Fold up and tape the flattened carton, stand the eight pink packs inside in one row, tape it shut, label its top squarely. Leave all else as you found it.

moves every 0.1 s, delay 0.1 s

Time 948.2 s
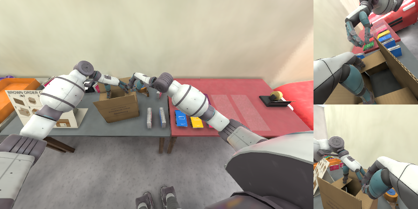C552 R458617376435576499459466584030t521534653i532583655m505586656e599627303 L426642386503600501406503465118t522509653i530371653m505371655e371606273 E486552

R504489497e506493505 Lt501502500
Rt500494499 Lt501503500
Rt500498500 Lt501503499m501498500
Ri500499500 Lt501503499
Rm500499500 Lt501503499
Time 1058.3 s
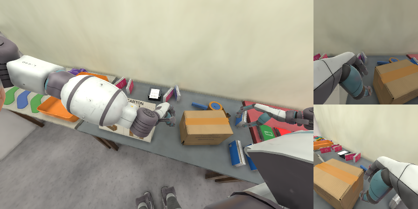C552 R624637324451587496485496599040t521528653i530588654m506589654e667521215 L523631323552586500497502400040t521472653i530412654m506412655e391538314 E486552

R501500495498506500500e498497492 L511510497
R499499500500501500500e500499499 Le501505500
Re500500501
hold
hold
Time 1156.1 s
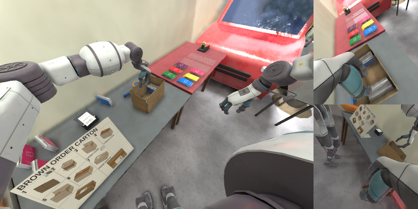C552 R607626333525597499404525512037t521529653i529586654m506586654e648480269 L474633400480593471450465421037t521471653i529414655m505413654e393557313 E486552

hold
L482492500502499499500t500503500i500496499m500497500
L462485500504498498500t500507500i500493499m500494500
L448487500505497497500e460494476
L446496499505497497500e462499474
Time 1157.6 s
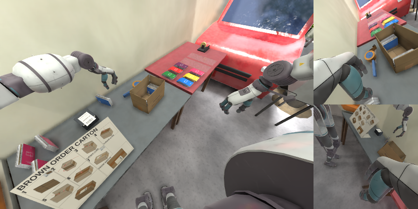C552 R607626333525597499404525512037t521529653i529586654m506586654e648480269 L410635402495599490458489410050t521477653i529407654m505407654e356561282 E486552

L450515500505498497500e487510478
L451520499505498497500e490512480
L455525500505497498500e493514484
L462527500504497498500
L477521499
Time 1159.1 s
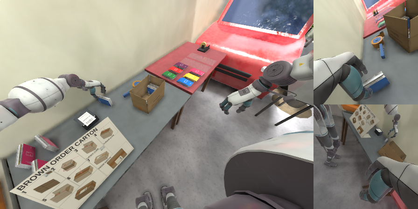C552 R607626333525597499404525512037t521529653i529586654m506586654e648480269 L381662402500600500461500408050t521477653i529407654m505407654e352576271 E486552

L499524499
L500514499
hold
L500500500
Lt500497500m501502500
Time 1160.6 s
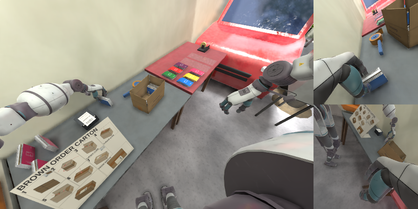C552 R607626333525597499404525512037t521529653i529586654m506586654e648480269 L381671402500600500461500408025t522463652i529417653m506417653e354580272 E486552

Lm500509498
Li500513497
Lt501483495
hold
hold
hold
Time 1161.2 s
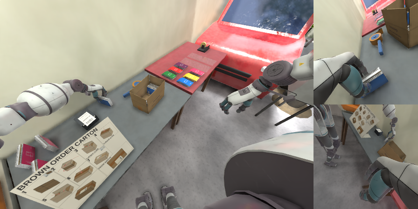C552 R607626334525597499404525512037t521529653i529586654m506586654e648480269 L381671402500600500461500408024t522463652i530418654m505418654e355580272 E486552

hold
L500498500
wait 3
L500481500
L500463500
L500447500e487473495
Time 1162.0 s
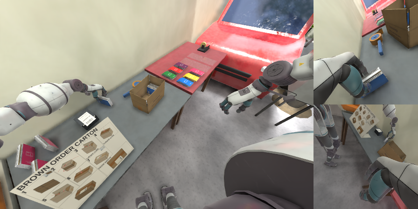C552 R607626333525597499404525512037t521529653i529586654m506586654e648480269 L381669401500600500461500408024t522463652i530418654m505418654e354579271 E486552

L501445498e488472495
L503443500e490474496
L507444501e492476498
L518450501499501500500e495478502
L529455502499502500500t500483496m501509497e499481507
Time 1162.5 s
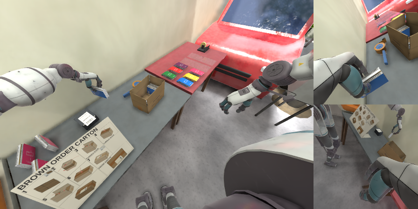C552 R607626334525597499404525512037t521529653i529586654m506586654e648481270 L382641402500600501461501408024t522463652i530418654m505418654e348566269 E486552

L540461503499503500500e504484511
L547467504499503500500e507486515
L551474504499503501500e510489518
L553480504499503501500e512492520
L553481504499504500500e513492521
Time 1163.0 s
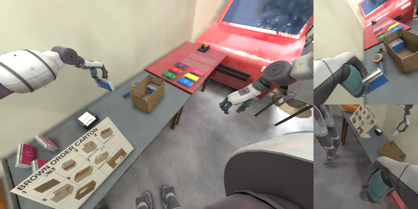C552 R607626334525597499404525512037t521529653i529586654m506586654e648480270 L403622403499600499457499410025t522464653i530419654m506419654e350558275 E486552

L554483504499504500500e515493522
L555487504499503500500e518494523
L556487504500503500500e520494524
L556489504500504500500e521495525
L556493504499504500500e523497526
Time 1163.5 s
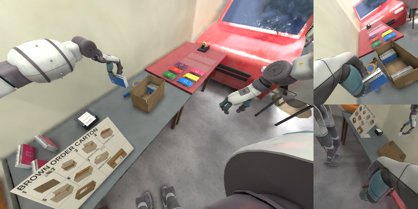C552 R607626334525597499404525512037t521529653i529586654m506586654e648480269 L431614405498600498452497412025t522464653i530419654m506419654e359554287 E486552

L556496504499503500500e526498526
L556495505500503500500e528498526
L556499504500504500500e529499526
L555504503499504500500e531502526
L553510504500503501500e532505523
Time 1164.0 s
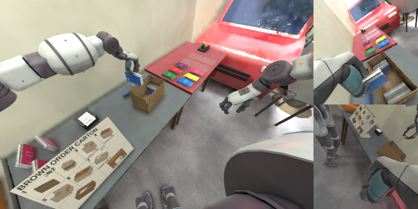C552 R607626333525597499404525512037t521529653i529586654m506586654e648480269 L464613407497600496445496416025t522464653i530419654m506419654e376554303 E486552

L547514504500502501500e530507520
L529514501500502500500e519507512
Lt500482494i500510497m500509496
L498497500
hold
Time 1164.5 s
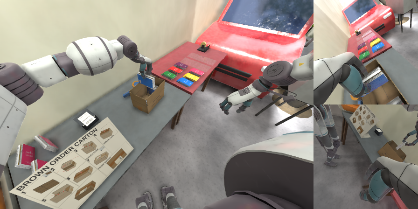C552 R606626333525597499404525512037t521529653i529586654m506586654e647480269 L479618408496600496443495418025t522464653i530419654m506419654e384556308 E486552

hold
hold
L501500501
hold
hold
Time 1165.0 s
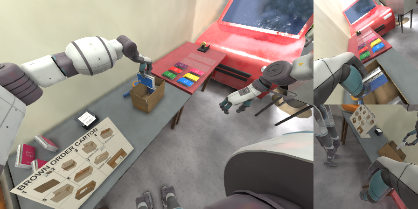C552 R607626334525597499404525512037t521529653i529586654m506586654e648480269 L479618408497600497443495418025t522464652i530419654m506419654e384556308 E486552

hold
L500517502499499500500
L501537504497499501500
L502552503e511524503
L502550503e508523500
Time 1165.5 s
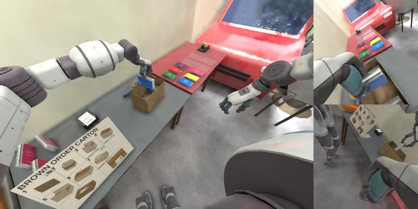C552 R607626334525597499404525512037t521529653i529586654m506586654e648481270 L479626409496600494443493418025t522464652i530419654m506419654e387560310 E486552

L499551501e507524498
L499552498e508527497
L500552499e509527497
L500551499e510526498
L500541500e508520498
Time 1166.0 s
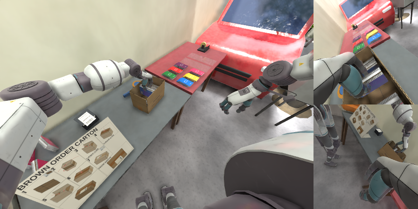C552 R607626334525597499404525512037t521529653i529586654m506586654e648480269 L480653410496600493443492418025t522464652i530419654m506419654e392573309 E486552

L500528500e506514498
L500518501e505509498
L500516498
L500510499
hold
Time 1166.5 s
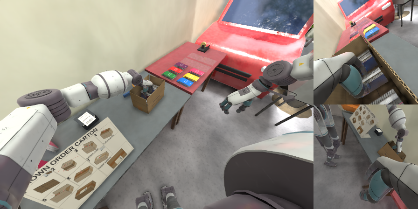C552 R607626333525597499404525512037t521529653i529586654m506586654e648480269 L480669409496600494443492418025t522464652i530419654m506419654e395581308 E486552

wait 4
L500499499
hold
hold
hold
L500500500t500491498i500505499m500505498
Lt501500500i500501500m500501500
Lt500501500i500499500m500499500
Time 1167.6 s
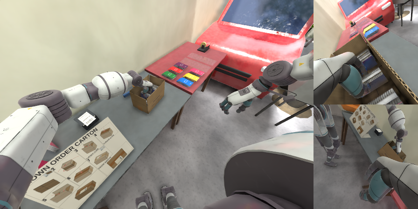C552 R607626334525597499404525512037t521529653i529586654m506586654e648480269 L480670409496600494443493418025t522464652i530419654m506419654e395582308 E486552

Li500499500
Lt499500500i500499500m500498500
Li500498500
Lt500502500i500497500m500497500
Li500498500m500498500
Li500500499
Lt500501500i500501500m500499500
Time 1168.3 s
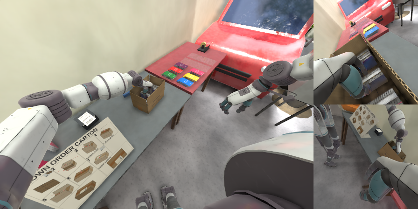C552 R607626334525597499404525512037t521529653i529586654m506586654e648480269 L480670409496600494443493418033t522468653i530415654m506415654e395582308 E486552

Lt500502500i500499500m500498500
Li500498501
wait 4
L499490500
L500480500
L500466501
L501459499e490478503
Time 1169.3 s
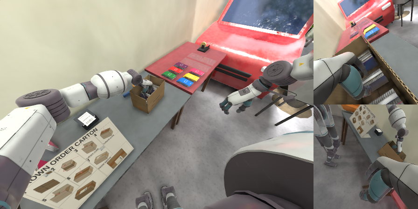C552 R607626333525597499404525512037t521529653i529586654m506586654e648480269 L479666409496600494443493418036t521470653i530414654m506413654e394580308 E486552

L500450500e489472503
L500447500e490472503
L500445501e491472502
L501450500e493474503
L500467501e496483502
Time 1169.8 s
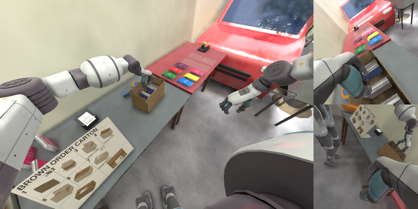C552 R607626334525597499404525512037t521529653i529586654m506586654e648480269 L479641409496600494443493418036t521470653i530414654m506413654e388567309 E486552

L500487500
hold
hold
hold
hold
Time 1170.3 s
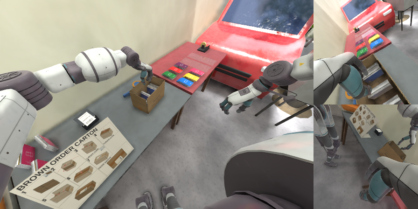C552 R607626333525597499404525512037t521529653i529586654m506586654e648480269 L480632409496600494443493418036t521470653i530414654m506413654e387563309 E486552

L482495489500499500500t500505500i500496500m500496500
L463490477t500507500i500493500m500493500
L451491471501499499500e454494467
L451496469e456495465
L452500469e459497464
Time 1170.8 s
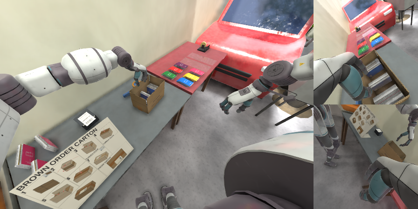C552 R607626333525597499404525512037t521529653i529586654m506586654e648480269 L467629402496600495444493417048t521476653i530408654m506408654e375561301 E486552

L454503470e462499463
L454504471500499500500e464499462
L453504471e466498460
L452505469e468498459
L452503470e470497458
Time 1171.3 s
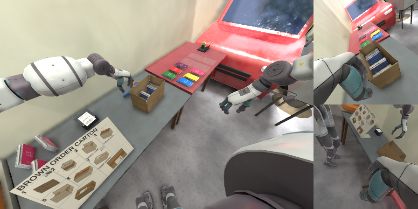C552 R607626333525597499404525512037t521529653i529586654m506586654e648480269 L442631387497600496445495416050t521477653i530407654m506407654e355560281 E486552

L452504470500499499500e473497458
L453505471
L453505471
L454506471499499500500
L453506471500499500500e482494457
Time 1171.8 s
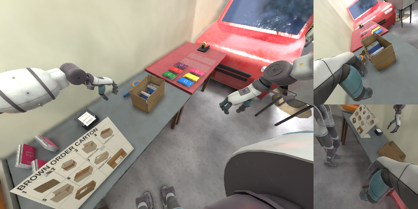C552 R607626334525597499404525512037t521529653i529586654m506586654e648480269 L415633370498600497446496416050t521477653i530407654m506407654e339559254 E486552

L453505471e484493457
L453506471500499500500e486494457
L453507471e488495458
L453507471500499500500e490494459
L453506471e491493460
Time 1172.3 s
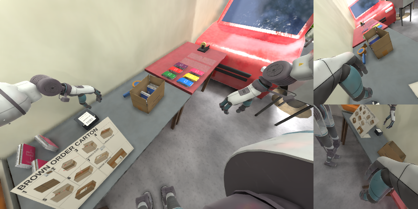C552 R607626334525597499404525512037t521529653i529586654m506586654e648481269 L393636356498600497447497415050t521477653i530407654m506407654e332556236 E486552

L454506471e493493461
L453507470500499499500e495494462
L453505471e497493463
L453507471e498493467
L454507471500499500500
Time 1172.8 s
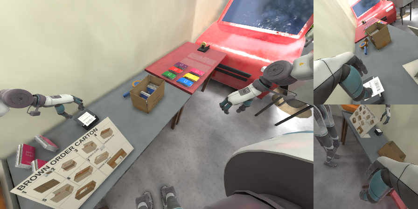C552 R607626334525597499404525512037t521529653i529586654m506586654e648480269 L368639341499600498448498414050t521477653i530407654m506407654e329553215 E486552

L453508471
L453507471
L453507471
L453508471500499500500
L453507471501499500500
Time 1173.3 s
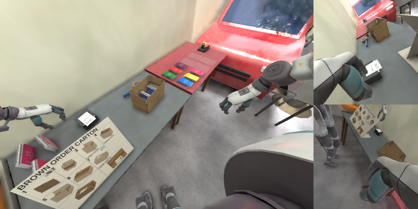C552 R607626334525597499404525512037t521529653i529586654m506586654e648481269 L344643326499600499449498414050t521477653i530407654m506407654e329550200 E486552

L453507470
L453508471500499500500
L453508471
L456507473
L472504483
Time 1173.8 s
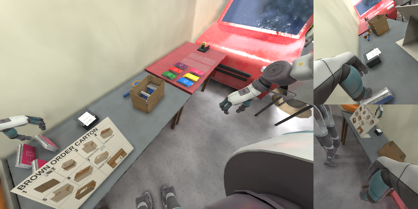C552 R607626334525597499404525512037t521529653i529586654m506586654e648481270 L319647311500600500450500413050t521477653i530407654m506406654e330547191 E486552

L490502494500500500500
hold
hold
hold
hold
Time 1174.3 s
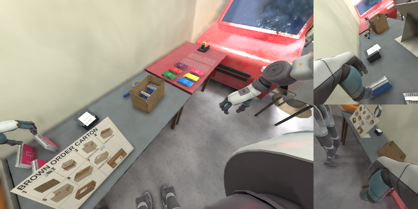C552 R607626334525597499404525512037t521529653i529586654m506586654e648480269 L312648306500600500450500413050t521477653i530407654m506407654e330547190 E486552

L500519500
L501537501
L501543501
L499536501
L500530500e499508513
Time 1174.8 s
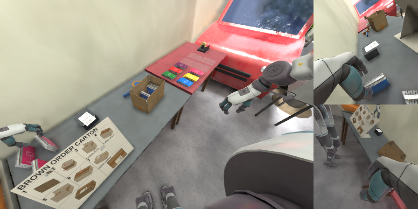C552 R607626334525597499404525512037t521529653i529586654m506586654e648481270 L312660307500600500450500413050t521477653i530407654m506406654e329551194 E486552

L501524499
L500512500
hold
hold
Lt500498500i500501500m500501500
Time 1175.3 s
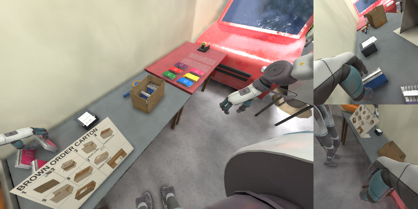C552 R607626333525597499404525512037t521529653i529586654m506586654e648480269 L312669306500600500450500413050t521477653i530407654m506406654e329553198 E486552

Lt500494500i500505500m500504500
Lt500491500i500508500m500508500
Lt500489500i500510500m500510500
Lt500490500i500500501m500511500
Lt500502500i500499500m500499500
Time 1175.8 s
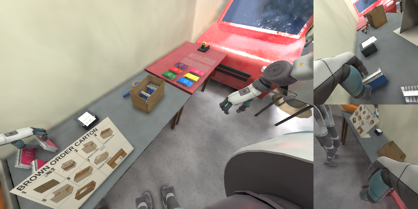C552 R607626333525597499404525512037t521529653i529586654m506586654e648480269 L312669306500600500450500413031t522467653i530415655m506415654e329553198 E486552

Lt500498499i500503499m500498500
Lt501489496i500511497m500501498
Lt502478494i500518496m501509498
hold
hold
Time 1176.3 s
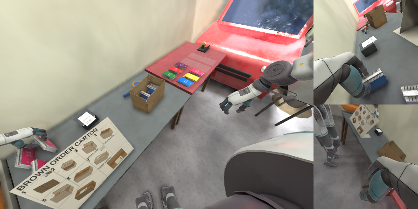C552 R607626333525597499404525512037t521529653i529586654m506586654e648480269 L312669306500600500450500413025t522463652i530418654m506417654e329553198 E486552

hold
Lt502482495
L500497500
L500483500
L500466500
L500451500
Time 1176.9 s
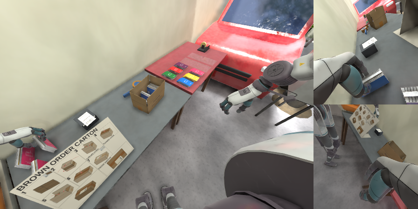C552 R607626333525597499404525512037t521529653i529586654m506586654e648480269 L312665306500600500450500413025t522463652i530418654m506417654e330552197 E486552

L503447501
L509450505
L518458511
L531472519
L541483526
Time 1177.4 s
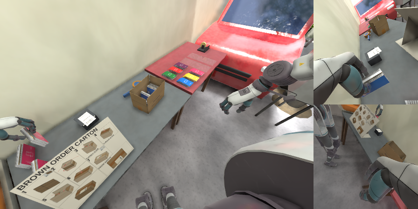C552 R607626333525597499404525512037t521529653i529586654m506586654e648480269 L317641309500600500450500413025t522463652i530418654m506417654e330545189 E486552

L547489528499500500500
L548489528
L548488528500501500500
L547488528
L547489528e498503523
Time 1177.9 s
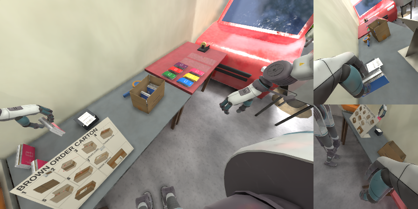C552 R607626333525597499404525512037t521529653i529586654m506586654e648480269 L341635323499600499450498413025t522463652i530418654m506417654e329547194 E486552

L547489528
L547488529500501500500
L547490527
L547490528
L547490528
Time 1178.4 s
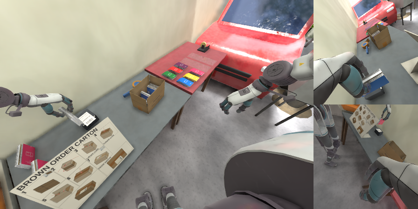C552 R607626333525597499404525512037t521529653i529586654m506586654e648480269 L366630338499600498449498414025t522463652i530418654m506417654e329550208 E486552

L547489528e503504537
L547489528500501500500t503482495m500507497
L547489528
L548491527499500500500
L547490528e509503543
